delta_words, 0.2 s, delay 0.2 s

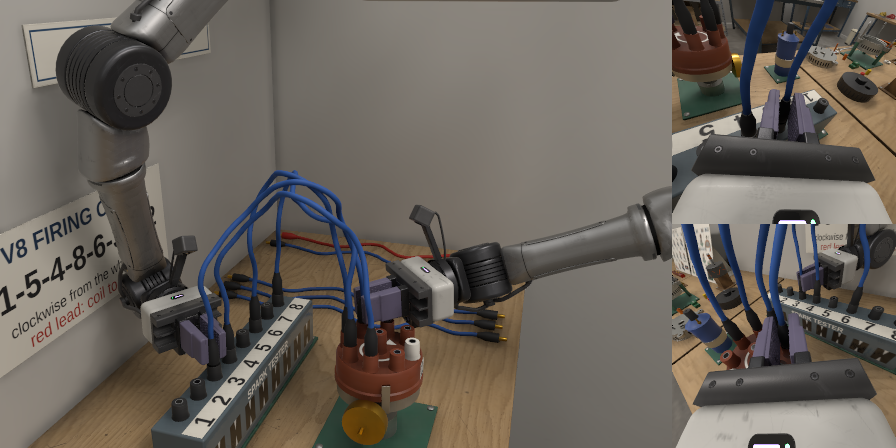R 40 390 735, -93 8 -37, -37 0 93, 14. L -163 431 704, 63 9 -77, -77 0 -63, 15. Base. Camera 560, 0 35 94, 100 0 0

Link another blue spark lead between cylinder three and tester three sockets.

R right 6 down 12 away 1 tipaway 1 tipright 2 close 14 L down 8 away 2 tipaway 1 tipleft 1 close 14 B500500500
